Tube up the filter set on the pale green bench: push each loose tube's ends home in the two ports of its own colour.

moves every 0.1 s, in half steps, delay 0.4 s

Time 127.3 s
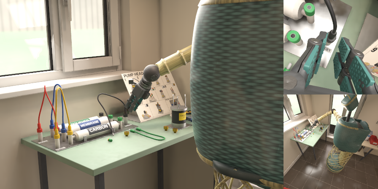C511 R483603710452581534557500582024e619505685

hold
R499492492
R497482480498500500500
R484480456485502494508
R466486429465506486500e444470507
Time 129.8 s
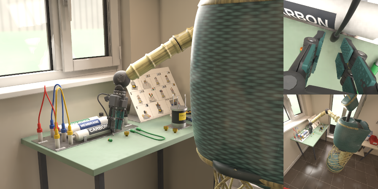C511 R462619672482596479573527563032e576504686

R500498498500500500468
hold
hold
hold
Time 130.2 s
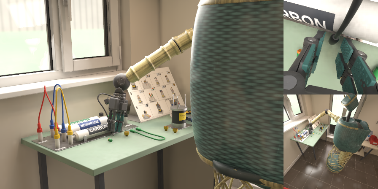C511 R462622672482596479573527563032e575505686

hold
hold
R500490500
R500478502
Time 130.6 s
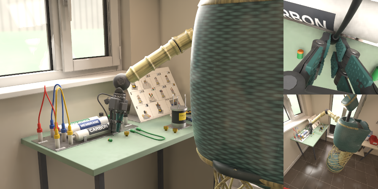C511 R462622672482596479573527563013e575505686

R503456506502500500500
R502434512504502499500
R494418527514508502500
R483414545527514502500
R472422563535518502500
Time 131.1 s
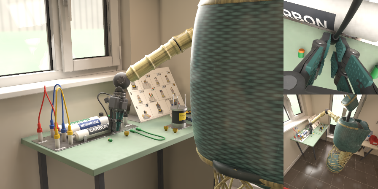C511 R462620672482596479573527563013e576504686

R462434577539520504500
R458450588541520505500
R455464595542520507500
R453482597540520509500
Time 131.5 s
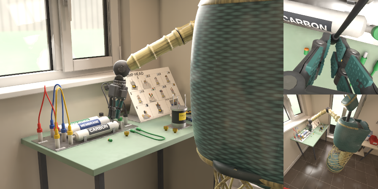C511 R461604678480597491576522562013e580495685

R451496597540520509500
R454520589538518510500e433508487
R462538575534514508500e436526491
R477542546521508507500
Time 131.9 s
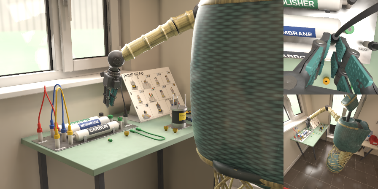C511 R452592697477595522584508554013e573485682

R489534518
R498520502
R500506500502500500500
hold
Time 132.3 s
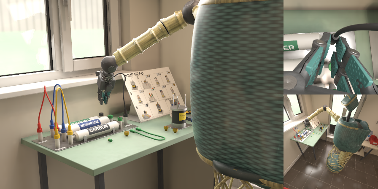C511 R443595716476584548590500543013e559486679

hold
hold
hold
R500504498
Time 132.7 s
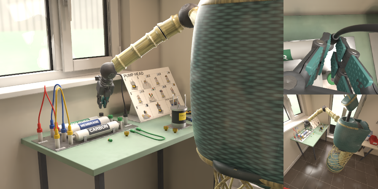C511 R442600719476582552591500542013e556488679

R502510498
R502518498
R502524498502500502500
R502524498
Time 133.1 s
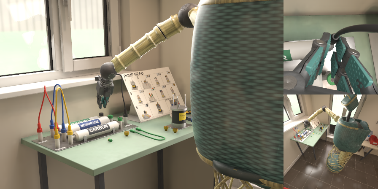C511 R442600719476582552591500542013e556488679

R501518496
R500516498
R500514498
R500510498
